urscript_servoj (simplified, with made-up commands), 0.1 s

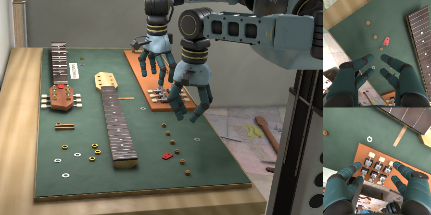R joints 81 33 -84 107 -94 96 -40, 411 -81 103, -8 -2 -100, 41 -91 -1, 67, tips 19 -41 131, 19 42 131, -19 42 131, -19 -42 131. L joints 108 65 -110 122 -86 83 26, 406 242 124, 0 0 -100, 88 -48 0, 14, tips 19 15 131, 19 -15 131, -19 -15 131, -19 15 131. Torso joints 718. Base. Camera 725 1205 574, -23 -89 -40, -97 22 7
right: servoj([1.4064, 0.5686, -1.4591, 1.8673, -1.6323, 1.6758, -0.7049])
right: rq_move(102)
right: set_thumb([0.019, -0.041, 0.131])
right: set_index([0.019, 0.042, 0.131])
right: set_middle([-0.019, 0.042, 0.131])
right: set_ring([-0.019, -0.042, 0.131])
left: servoj([1.8915, 1.1307, -1.9278, 2.1218, -1.4926, 1.4406, 0.4618])
left: rq_move(223)
left: set_thumb([0.019, 0.015, 0.131])
left: set_index([0.019, -0.015, 0.131])
left: set_middle([-0.019, -0.015, 0.131])
left: set_ring([-0.019, 0.015, 0.131])
set_torso([0.718])
set_base([0.000, 0.000, 0.0000])

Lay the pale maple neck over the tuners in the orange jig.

right: servoj([1.4458, 0.3674, -1.4727, 1.5348, -1.6658, 1.6392, -1.3528])
right: rq_move(101)
right: set_thumb([0.019, -0.042, 0.131])
right: set_index([0.019, 0.042, 0.132])
left: servoj([1.8991, 1.1306, -1.9371, 2.1235, -1.4923, 1.4382, 0.4625])
set_base([0.000, 0.000, 0.0004])
